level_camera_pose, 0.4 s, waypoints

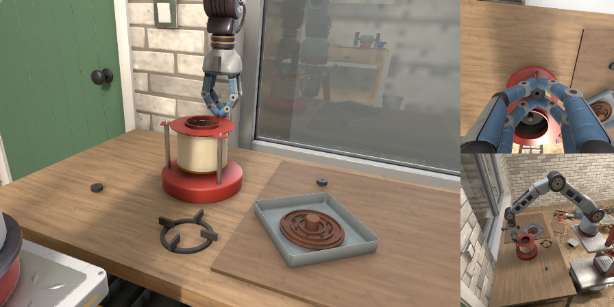R -14 221 817, 0 100 0, 96 0 -30, 0, tips 19 -6 146, 18 6 146, -18 6 146, -18 -5 146. Camera 402, 1 39 92, 100 -4 0
R496555454500600500596500470000t500500500i500500500m500500500r500500500

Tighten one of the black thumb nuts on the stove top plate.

R497555454500600501528501404000t500507497i500491496m500491496r500508496
